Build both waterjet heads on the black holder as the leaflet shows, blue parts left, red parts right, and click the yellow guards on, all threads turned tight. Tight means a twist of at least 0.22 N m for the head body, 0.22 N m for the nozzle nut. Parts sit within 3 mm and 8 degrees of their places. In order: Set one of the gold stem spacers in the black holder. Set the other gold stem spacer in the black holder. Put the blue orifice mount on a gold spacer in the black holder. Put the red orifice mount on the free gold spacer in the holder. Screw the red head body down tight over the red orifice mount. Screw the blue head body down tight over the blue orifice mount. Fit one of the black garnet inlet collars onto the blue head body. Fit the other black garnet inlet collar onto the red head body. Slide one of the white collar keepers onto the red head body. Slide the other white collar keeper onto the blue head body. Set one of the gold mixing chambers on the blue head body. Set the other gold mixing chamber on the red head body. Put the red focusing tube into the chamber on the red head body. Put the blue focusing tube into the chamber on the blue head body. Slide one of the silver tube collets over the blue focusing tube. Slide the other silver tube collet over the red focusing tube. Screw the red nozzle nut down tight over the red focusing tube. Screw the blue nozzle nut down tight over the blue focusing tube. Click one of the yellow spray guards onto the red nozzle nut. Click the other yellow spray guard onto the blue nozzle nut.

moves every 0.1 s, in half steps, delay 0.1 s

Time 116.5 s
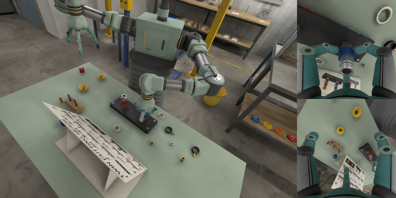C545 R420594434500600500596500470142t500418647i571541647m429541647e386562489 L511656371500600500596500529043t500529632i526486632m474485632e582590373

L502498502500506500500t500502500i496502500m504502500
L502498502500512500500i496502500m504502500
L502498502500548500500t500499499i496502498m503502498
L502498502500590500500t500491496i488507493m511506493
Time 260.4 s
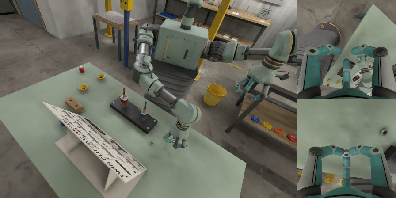C545 R552663337500600500437500578014t500485632i513507632m488507632e503595387 L620593364500600500540500408029t500522633i519489632m480489632e680553395

R462458532
R441438548
R432428559
R427422564
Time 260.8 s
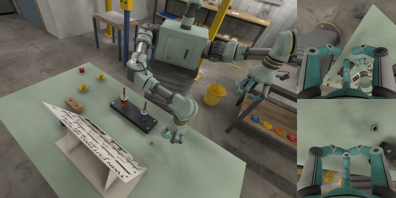C545 R547657341500600500437500578014t500485632i513507632m488507632e493592388 L620593364500600500540501408029t500522633i519489632m480489632e680553395

R429420564
R429420562
R429422562
R427422562
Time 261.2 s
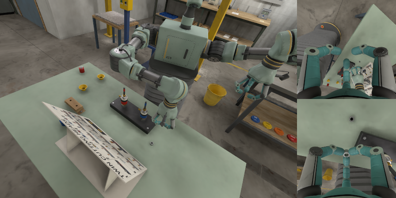C545 R534643352500600499437501578013t500485632i513507632m488507632e475583392 L620593364500600500540500408029t500522633i519489632m480489632e680553395

R427422564
R427420564
R430428561e432462547
R441460552
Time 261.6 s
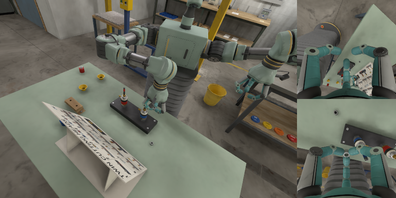C545 R521629363500600499437501578013t500485632i513507632m488507632e460574400 L620593364500600500540501408029t500522633i519489632m480489632e680553395

R457496537
R477512520
hold
R499502504
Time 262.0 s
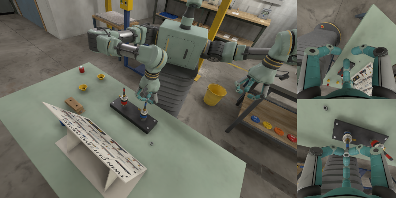C545 R512625370500600500437500578013t500485632i513507632m488507632e452572406 L620593364500600500540500408029t500522633i519489632m480489632e680554395

hold
R499498504
hold
R496504503
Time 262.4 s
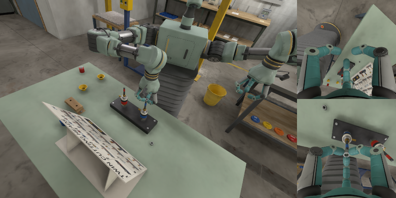C545 R512626371500600500437500578013t500485632i513507632m488507632e452573406 L620593364500600500540500408029t500522633i519489632m480489632e680554395

R496510503
R497512505
R497510505
R499510504
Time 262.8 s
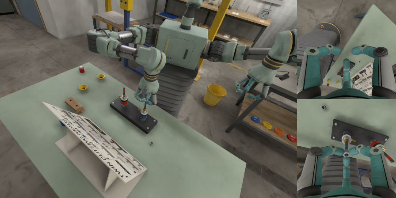C545 R512628371500600500437500578013t500485632i513507632m488507632e451574407 L620593364500600500540500408029t500522633i519489632m480489632e680554395

R498512502
hold
hold
hold
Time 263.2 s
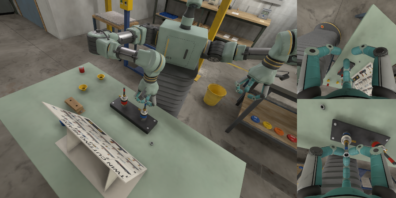C545 R511630371500600500437500578013t500485632i513507632m488507632e451575407 L620593364500600500540500408029t500522633i519489632m480489632e680554395

R499516504
R499534504
R499548504
R498546502
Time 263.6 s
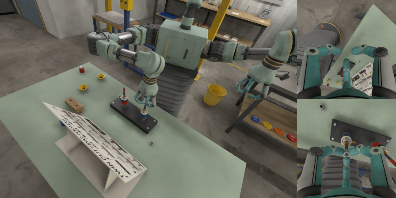C545 R512633371500600500437500578013t500485632i513507632m488507632e451577406 L620593364500600500540500408029t500522633i519489632m480489632e680554395

R498540502
R498532502
R498518502
hold
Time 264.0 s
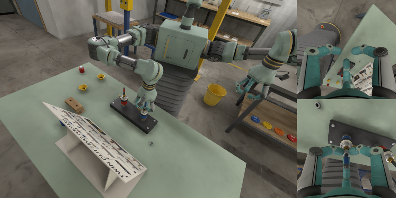C545 R511641371500600500437500578013t500485632i513507632m488507632e451582406 L620593364500600500540500408029t500522633i519489632m480489632e680554395

R500500502
hold
hold
Rt500503499i495497497m505497497
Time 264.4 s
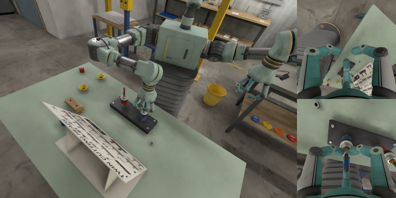C545 R511642371500600500437500578014t500485632i513507632m488507632e451583406 L620593364500600500540500408029t500522633i519489632m480489632e680554395

Rt500501500i499499500m501499500
Rt500499500i501501500m499501500
R498494502t500497500i502502500m497502500
R498472502t500496500i503502500m497502500
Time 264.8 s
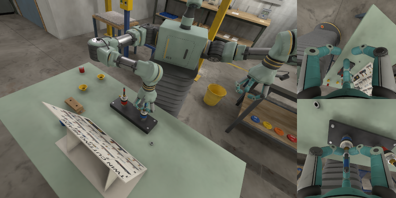C545 R512642371500600500437500578014t500485632i513507632m487507632e451583406 L620593364500600500540500408029t500522633i519489632m480489632e680554395

R498446502t500493500i506503500m494504500
R499426504m494503500
R500420502i504502500
R506422485
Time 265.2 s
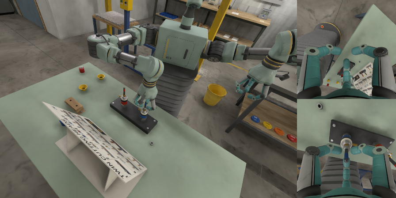C545 R511636371500600500437500578024t500479632i517510632m483510632e451578406 L620593364500600500540500408029t500522633i519489632m480489632e680554395

R515434463m499501501
R525480436t500500501
R534530416
R535572410
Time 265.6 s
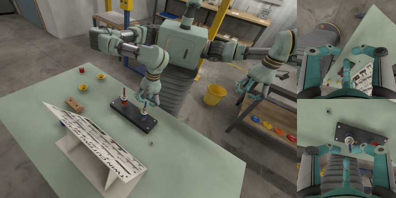C545 R514623365500600500437500578031t500477632i520511632m480512633e456570404 L620593364500600500540500408029t500522633i519489632m480489632e680554395

R533588414
R529598423e565570462
R528604431e566576466
R525610438e570582469
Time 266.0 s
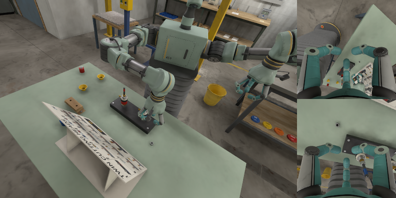C545 R520638348500600501437499578031t500477633i520511632m480512633e468579396 L620593364500600500540501408029t500522633i519489632m480489632e680554395

R521612442
R516604459
R509590476
R503556491
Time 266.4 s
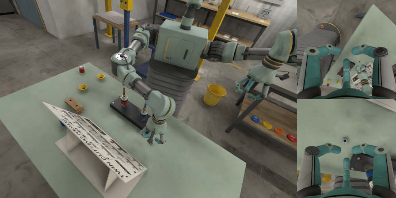C545 R524658337500600501437499578031t500477633i520511632m480512633e480592391 L620593364500600500540500408029t500522633i519489632m480489632e680554395

hold
hold
hold
hold
